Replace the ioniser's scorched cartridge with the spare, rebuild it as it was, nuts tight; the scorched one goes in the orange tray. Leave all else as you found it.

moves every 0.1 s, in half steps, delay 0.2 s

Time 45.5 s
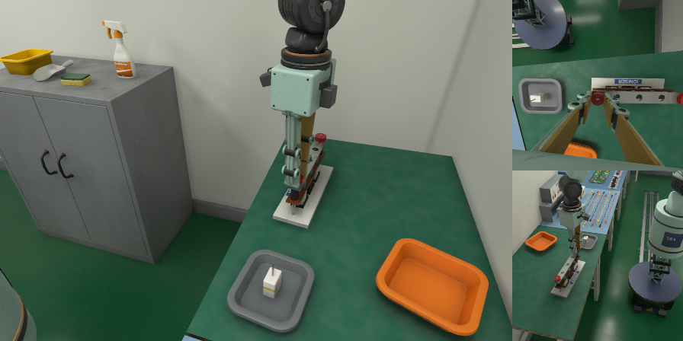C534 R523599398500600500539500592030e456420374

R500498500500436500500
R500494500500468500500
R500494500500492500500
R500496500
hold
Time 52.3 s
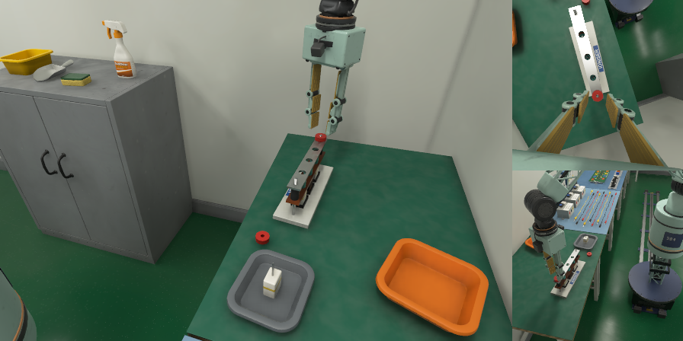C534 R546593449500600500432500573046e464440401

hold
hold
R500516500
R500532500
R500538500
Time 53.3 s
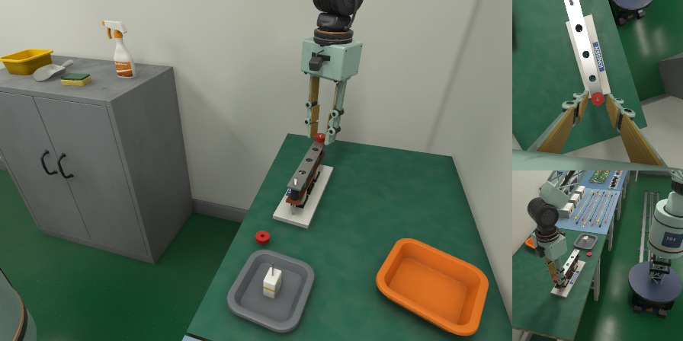C534 R547601449500600500432500573046e466444403

R500500500500500500460
R500500500500500500460
R498500499500500500464
R500500500
hold
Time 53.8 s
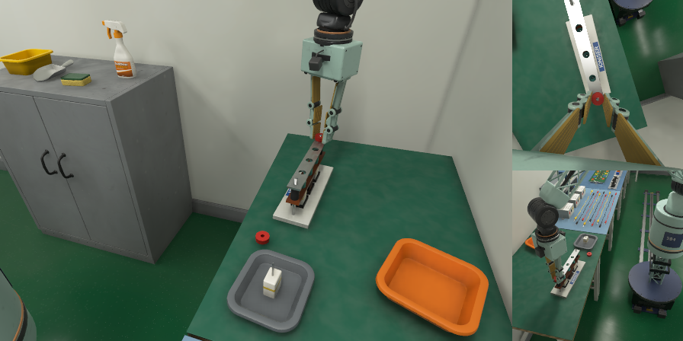C534 R547600450500600500432500573029e466444403

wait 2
R500500500500476500500
R500500500500454500500
R500500500500446500500
R500500500500444500500
R500500500500446500500
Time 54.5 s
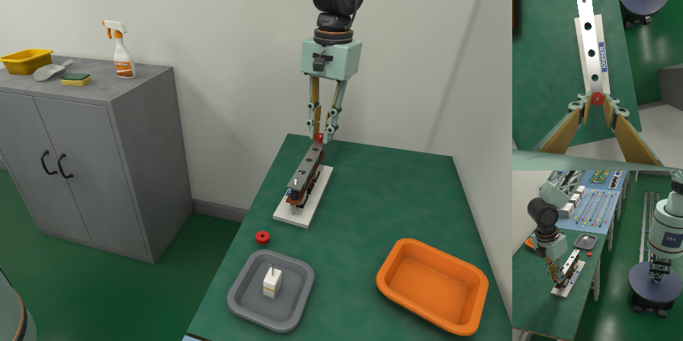C534 R547600450500600500417500556028e466444402

R500500500500444500500
R500500500500434500500
R500500500500426500500
R500500500500422500500
R500500500500420500500
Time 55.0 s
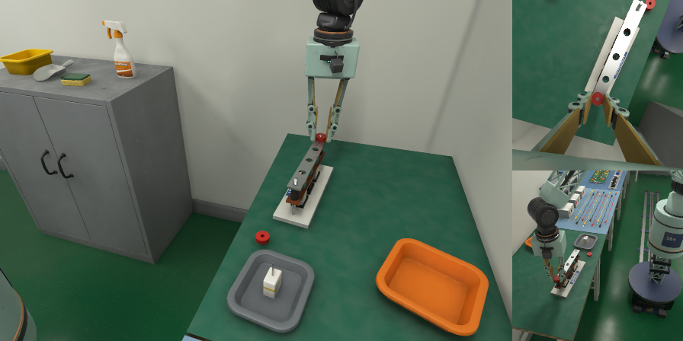C534 R546600450500600500400500501028e466443402

R500500500500418500500
R500500500500420500500
R500500500500420500500
R500500500500420500500
R500500500500420500500
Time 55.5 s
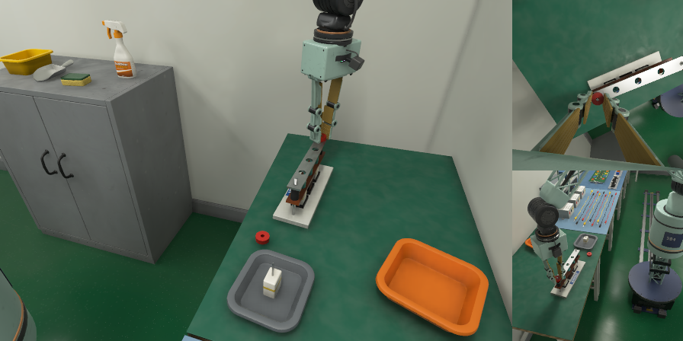C534 R546600449500600500428500431028e466443402

R502500501500420500500
R502500501500420500500
R502500501500420500500
R502500501500420500500
R502500501500420500500
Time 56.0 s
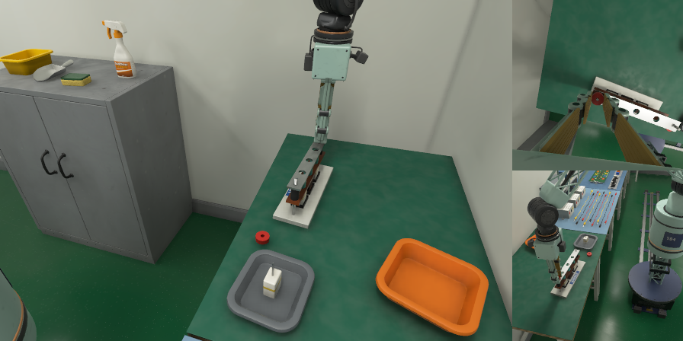C534 R546600449500600500496500400028e466443402

R502500501500420500500
R502500501500420500500
R501500503500420500500
R501500503500420500500
R501500503500420500500
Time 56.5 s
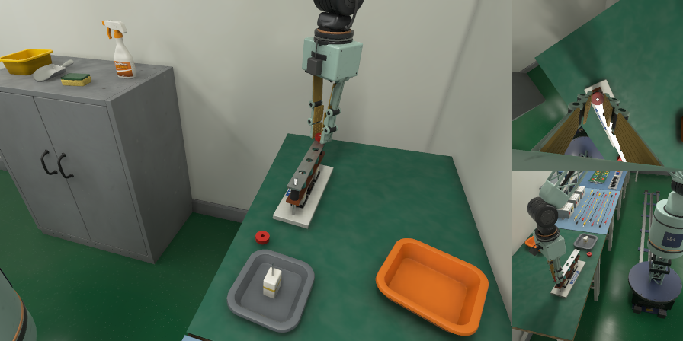C534 R546600449500600500567500425028e466444402

R501500503500420500500
R501500503500420500500
R499500502500420500500
R499500502500418500500
R499500502500420500500
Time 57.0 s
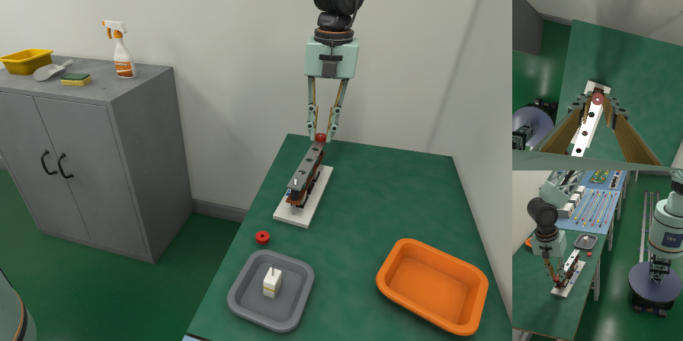C534 R546600449500600500600500492028e466444402

R499500502500420500500
R499500502500420500500
R499500502500420500500
R499500502500420500500
R499500502500420500500
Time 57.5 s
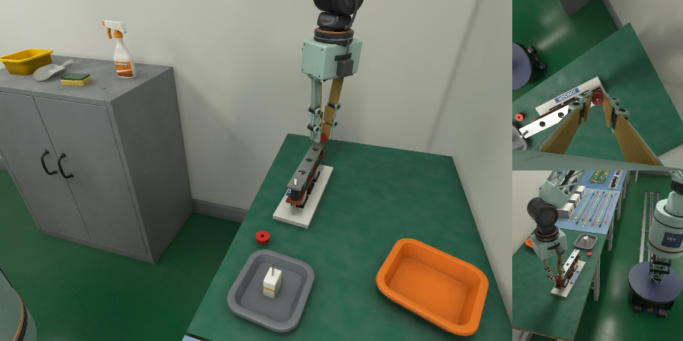C534 R547600449500600500577500564028e466444402

R499500502500420500500
R499500502500420500500
R499500502500420500500
R499500502500420500500
R499500502500430500510
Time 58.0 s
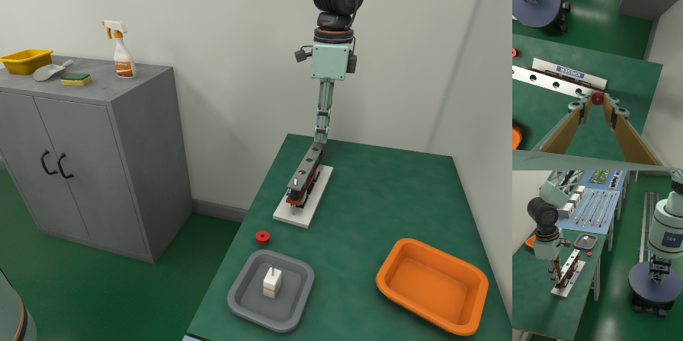C534 R547600449500600500511500599028e466443402

R499500502500460500500
R500500500500488500500
hold
hold
hold
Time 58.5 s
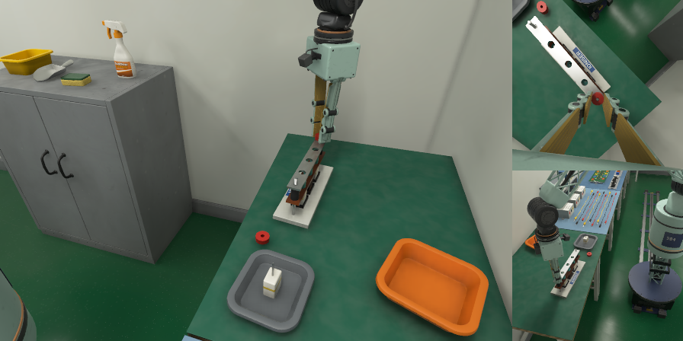C534 R547600449500600500470500595029e466443402

R498500499500500500500
hold
R500500500
hold
hold
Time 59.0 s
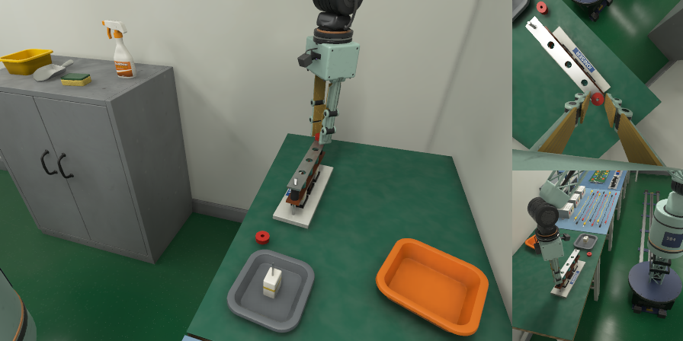C534 R546600449500600500470500595039e466443402

R500500500500534500500
R500500500500568500500
R500500500500580500500
R500500500500578500500
R500500500500578500500
R500500500500578500500
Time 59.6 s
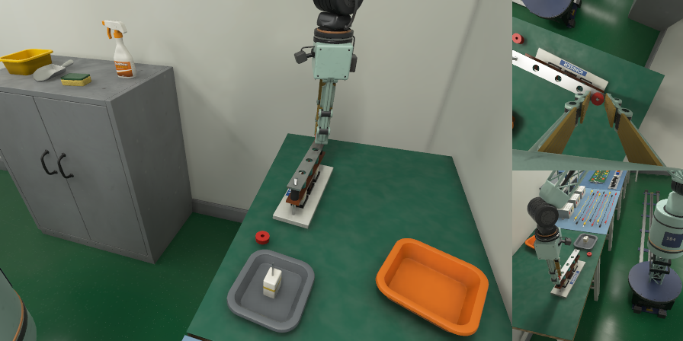C534 R546600449500600500525500597039e466443402

R500500500500578500500
R500500500500578500500
R500500500500580500500
R500500500500580500500
R500500500500578500500
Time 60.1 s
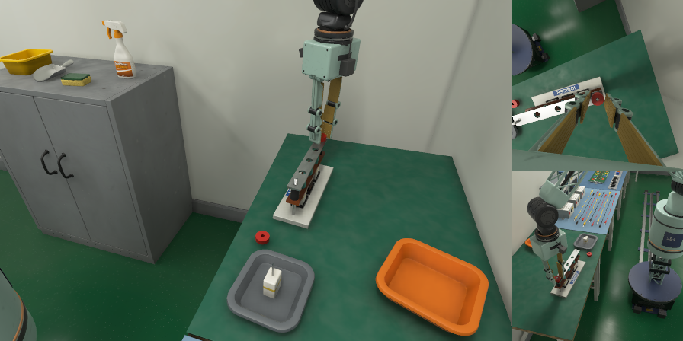C534 R546600449500600500585500553039e466443402

R499500502500578500500
R499500502500578500500
R500500500500578500500
R500500500500578500500
R500500500500580500500
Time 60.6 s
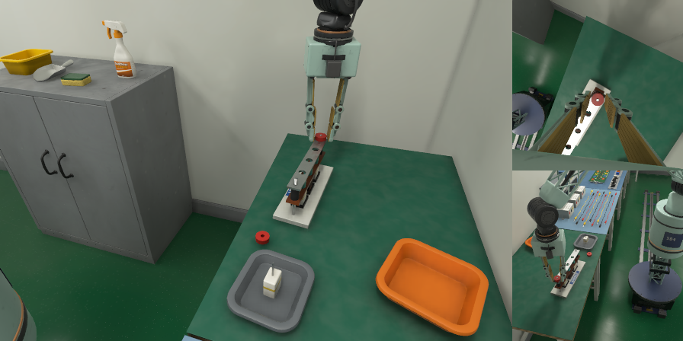C534 R546600450500600500598500481039e466443402

R500500500500578500500
R500500500500578500500
R500500500500578500500
R500500500500578500500
R500500500500578500500
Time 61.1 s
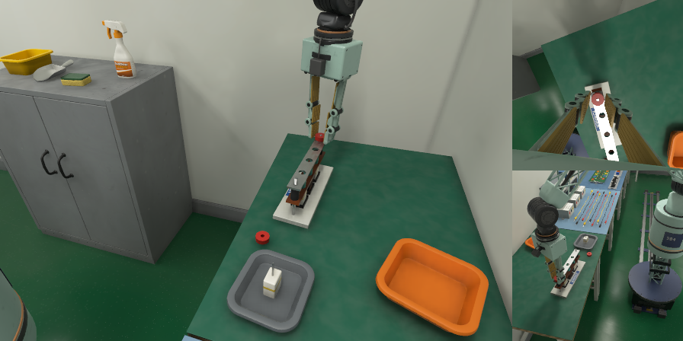C534 R546600450500600500558500419039e466443402

R500500500500580500500
R500500500500580500500
R500500500500578500500
R500500500500578500500
R500500500500578500500
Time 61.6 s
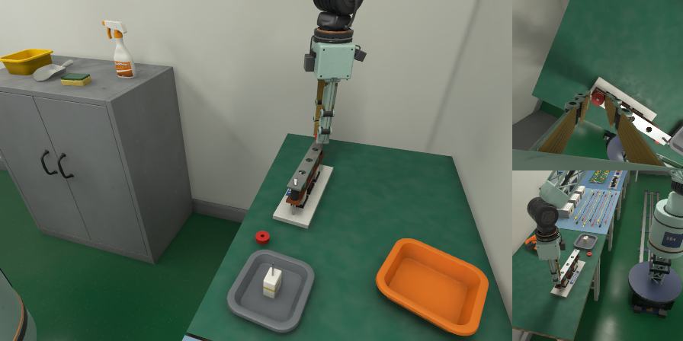C534 R546600450500600500487500401039e466443403

R500500500500578500500
R500500500500578500500
R500500500500580500500
R500500500500580500500
R500500500500578500500
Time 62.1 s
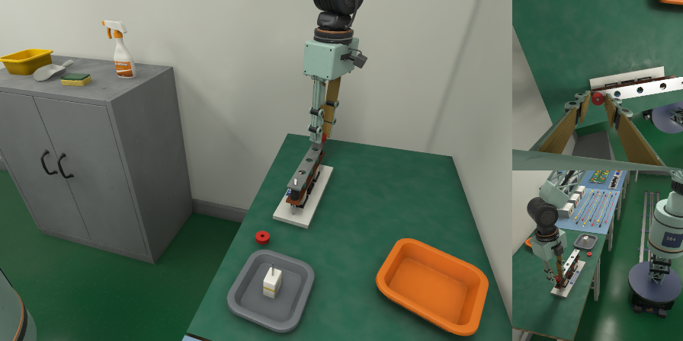C534 R546600450500600500422500437039e466444403

R500500500500578500500
R500500500500578500500
R500500500501568498500
R500500500501538498500
R500500500500512500500
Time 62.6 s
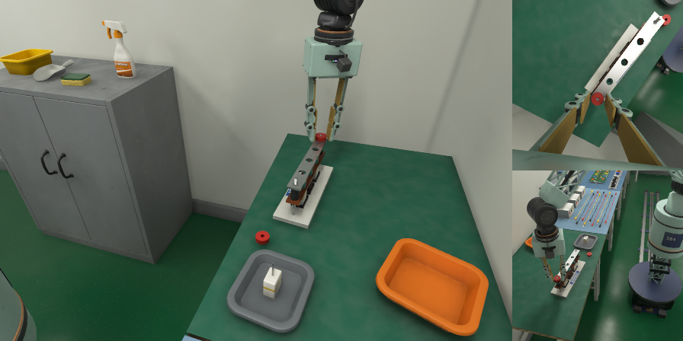C534 R547600450500600500400500505039e466443402

hold
R500500500500498500461
hold
hold
hold
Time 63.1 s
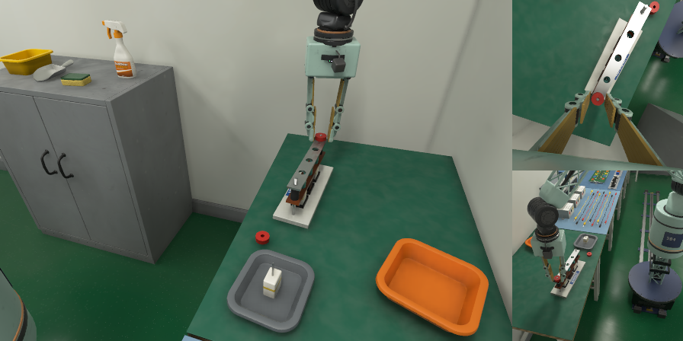C534 R546600449500600500400500510036e466443402

hold
hold
R500502500500490500500
R500502500500460500500
R500502500500432500500
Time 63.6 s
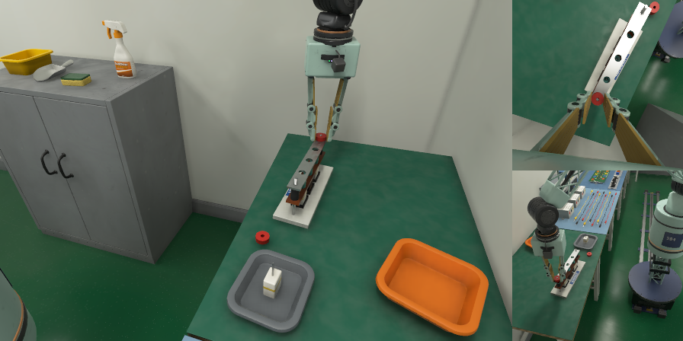C534 R546600449500600500400500507030e466443402

R500502500500422500500
R500502500500422500500
R500502500500422500500
R500502500500420500500
R500502500500420500500
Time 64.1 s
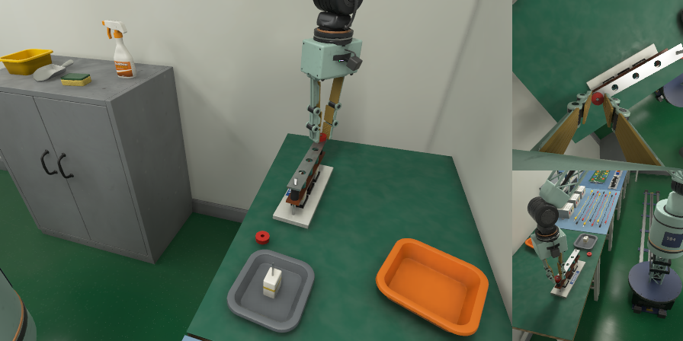C534 R546600449500600500419500441030e466443402

R500502500500422500500
R500502500500422500500
R500502500500420500500
R500502500500420500500
R500502500500422500500
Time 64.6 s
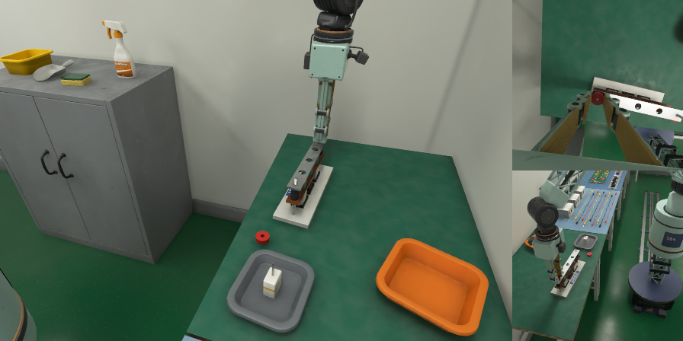C534 R546600449500600500483500402030e466443402

R500502500500422500500
R502502501500422500500
R502502501500420500500
R502502501500420500500
R499502502500422500500
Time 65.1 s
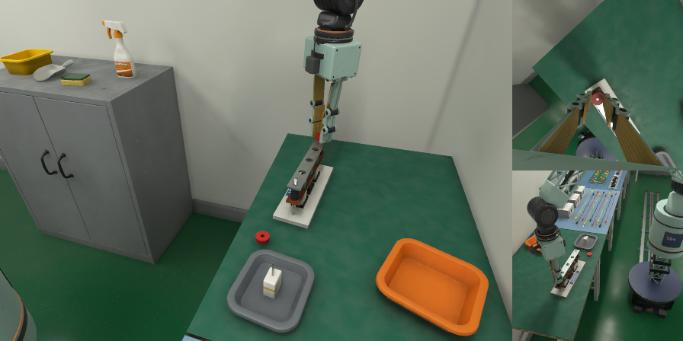C534 R546600449500600500555500416030e466443402

R499502502500422500500
R499502502500422500500
R500502500500422500500
R500502500500420500500
R499502502500420500500
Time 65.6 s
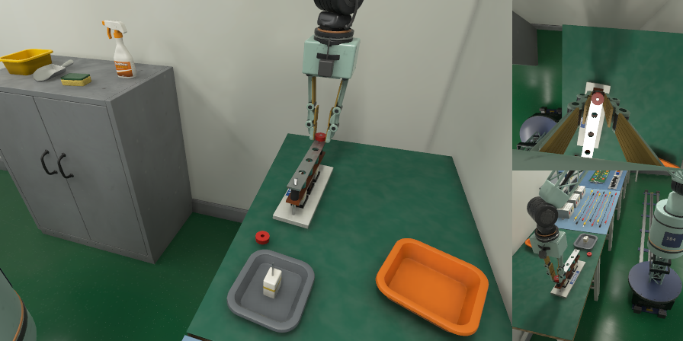C534 R546600449500600500597500476030e466443402

R499502502500422500500
R499502502500422500500
R499502502500422500500
R499502502500420500500
R499502502500420500500
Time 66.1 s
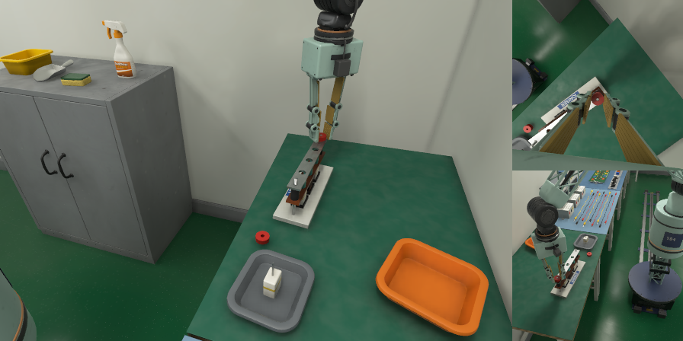C534 R546600449500600500587500549030e466443402

R499502502500422500500
R499502502500422500500
R499502502500420500500
R499502502500420500500
R499502502500422500500
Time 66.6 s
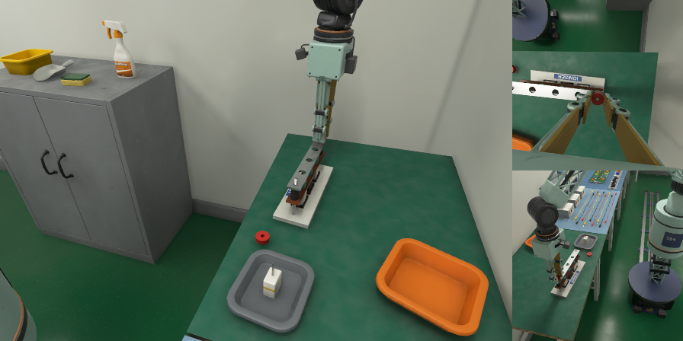C534 R547600449500600500529500596030e465443402

R499502502500422500500
R499502502500436500510
R499502502500468500508
hold
hold
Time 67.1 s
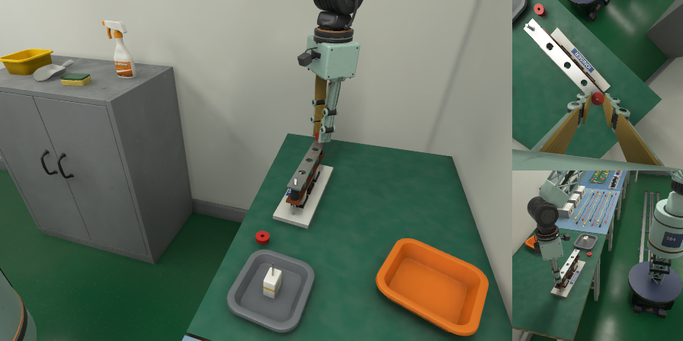C534 R546600449500600500470500595033e466443402

hold
hold
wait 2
R501500498500534500500
R500500500500568500500
R500500500500578500500
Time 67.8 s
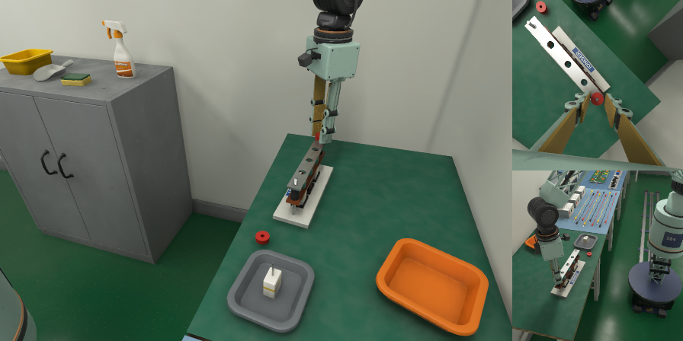C534 R546600450500600500480500598039e466443402

R500500500500578500500
R500500500500580500500
R500500500500580500500
R500500500500578500500
R500500500500578500500
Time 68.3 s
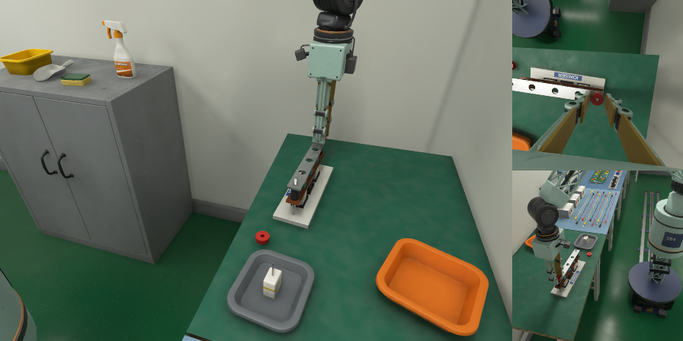C534 R546600450500600500553500585039e466443402

R500500500500578500500
R500500500500578500500
R500500500500580500500
R500500500500578500500
R500500500500578500500
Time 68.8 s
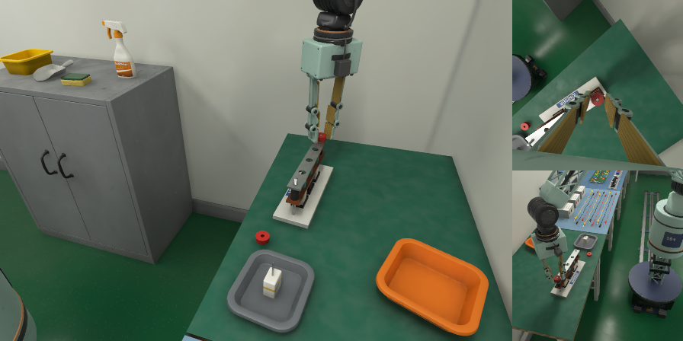C534 R546600449500600500597500525039e465443402

R500500500500578500500
R500500500500578500500
R500500500500578500500
R500500500500580500500
R500500500500578500500
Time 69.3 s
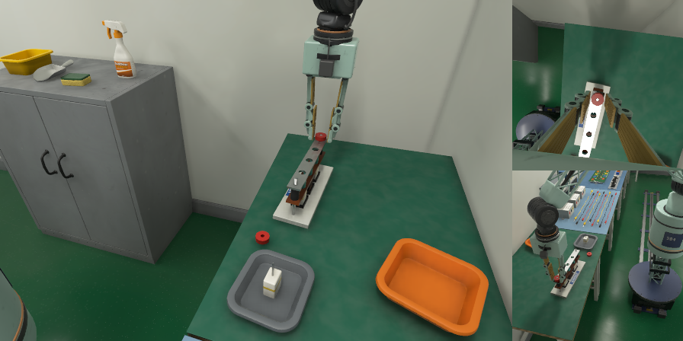C534 R547600449500600500588500452039e466443402

R500500500500578500500
R500500500500578500500
R500500500500578500500
R500500500500578500500
R500500500500578500500
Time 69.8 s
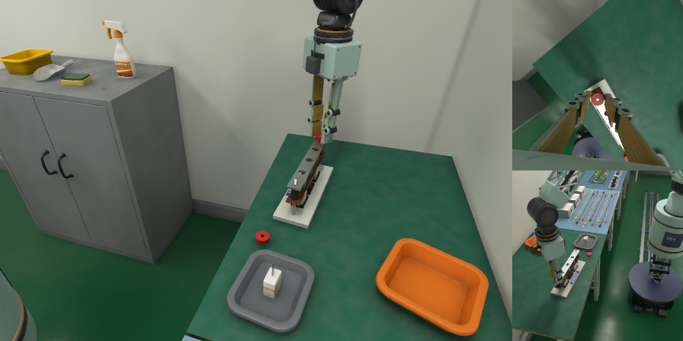C534 R546600449500600499531500405039e466443403

R500500500500580500500
R500500500500580500500
R500500500501578498500
R500500500501578498500
R500500500500578500500
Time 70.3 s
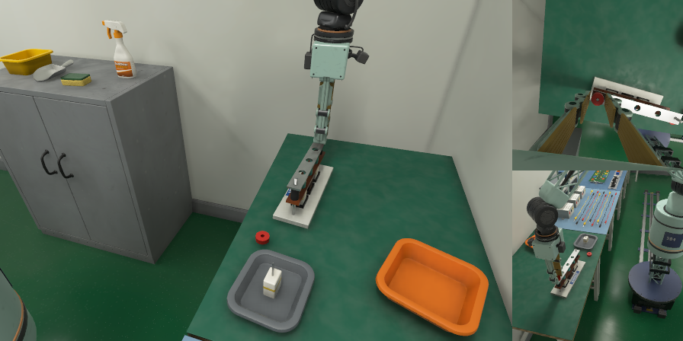C534 R547600449500600500458500409039e466443403

R500500500500578500500
R500500500500580500500
R500500500502578501500
R500502500502578501500
R498500499500578500500
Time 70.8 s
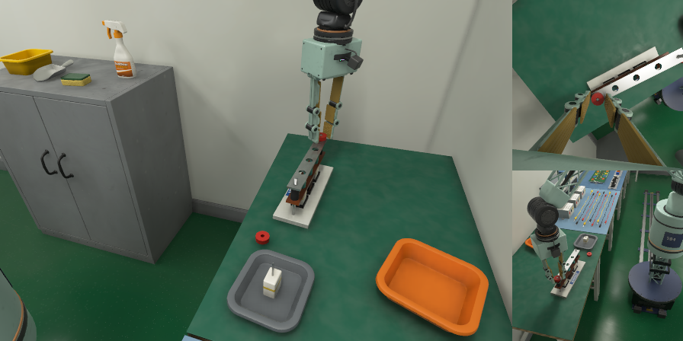C534 R547600450500600500407500463039e466443402

R499498502500568500500
R500500500500538500500
R500502500500512500500
R500500500
R500500500500498500461
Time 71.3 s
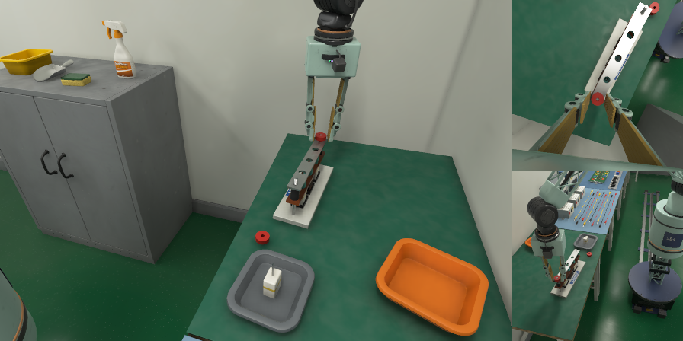C534 R546600449500600500401500510039e466443402

hold
hold
hold
hold
hold
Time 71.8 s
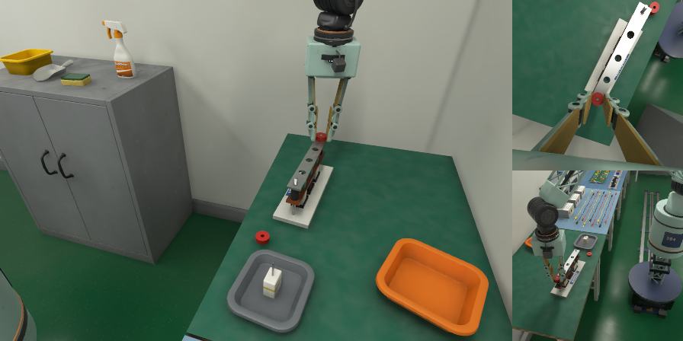C534 R546600449500600500400500509028e466443402

R500500500500490500500
R500500500500460500500
R500500500500434500500
R500500500500422500500
R500500500500420500500
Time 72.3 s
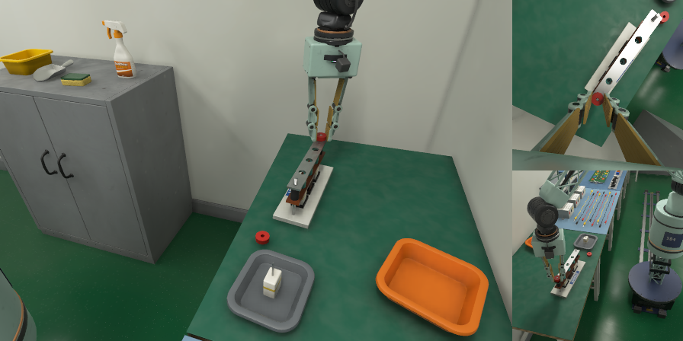C534 R546600449500600500402500482028e466443402

R500500500500422500500
R500500500500422500500
R500500500500422500500
R500500500500420500500
R500500500500420500500
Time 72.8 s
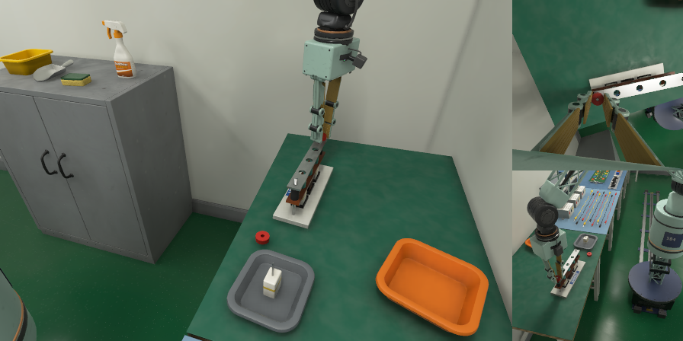C534 R546600449500600500441500419028e466443402

R500500500500422500500
R500500500500422500500
R500500500500422500500
R500500500500422500500
R500500500500420500500
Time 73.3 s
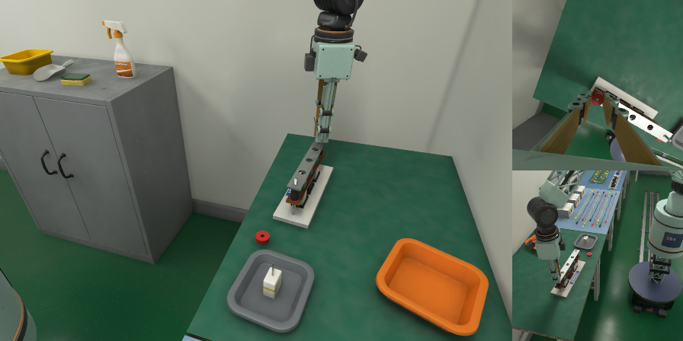C534 R546600449500600500512500401028e466443402

R500500500500420500500
R500500500500422500500
R499500502500422500500
R499500502500420500500
R500500500500420500500
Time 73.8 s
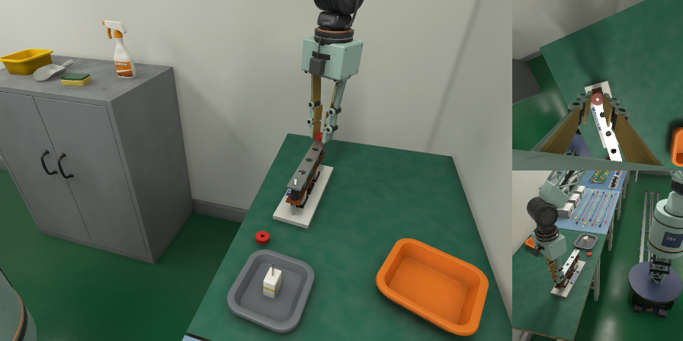C534 R546600449500600500577500436028e466443402

R500500500500422500500
R500500500500422500500
R499500502500420500500
R499500502500422500500
R499500502500422500500
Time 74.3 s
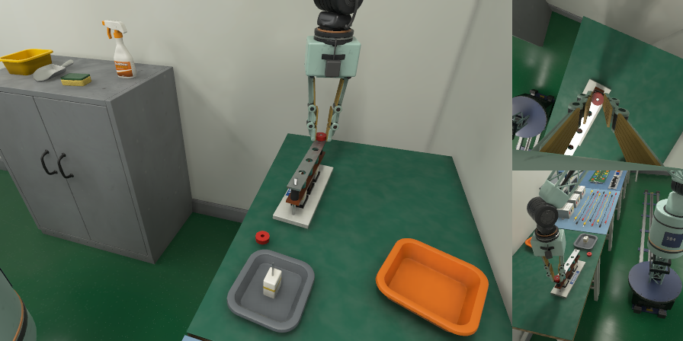C534 R546600449500600500600500507028e466443402

R500500500500422500500
R500500500500422500500
R500500500500420500500
R499500502500420500500
R499500502500422500500
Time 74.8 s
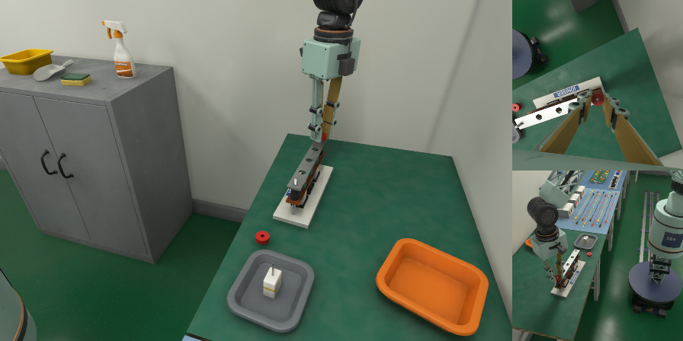C534 R546600449500600500568500573028e466443403

R499500502502422501500
R500500500502422501500
R500500500500422500500
R499500502500420500500
R499500502500436500510
